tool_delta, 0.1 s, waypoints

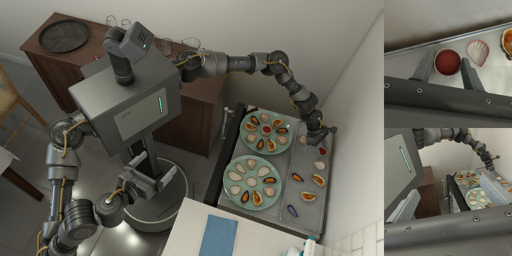R -106 835 402, 55 24 80, 83 -17 -52, 110. L 640 1249 668, 42 78 -46, -74 0 -68, 48. Base. Camera 1256, 0 84 54, 100 0 0

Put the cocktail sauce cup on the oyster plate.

R500500500 L511501486500500500497 B500500500
